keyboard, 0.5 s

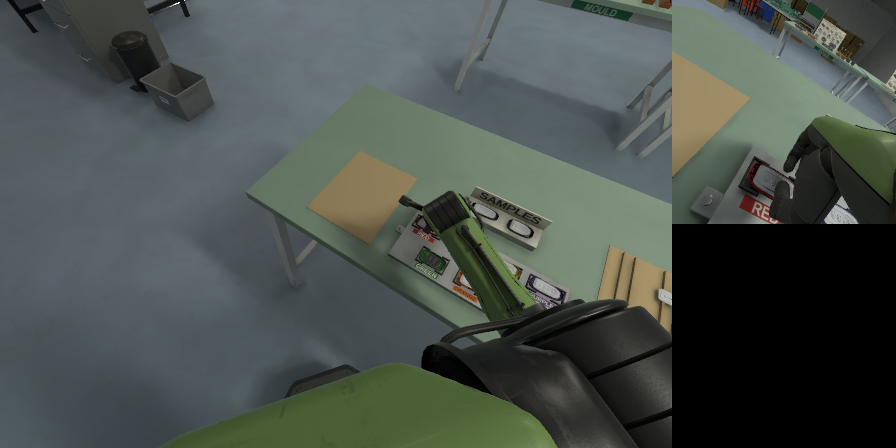R 251 645 414, -5 100 4, 62 0 79, 5, tips 18 32 107, 18 62 108, 6 43 74, -10 40 66. Base. Camera 673, 0 84 54, 100 0 0

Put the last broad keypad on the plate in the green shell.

> d16 r6 w2 i3 l2 z17 thumb -2 -14 0 index -1 14 0
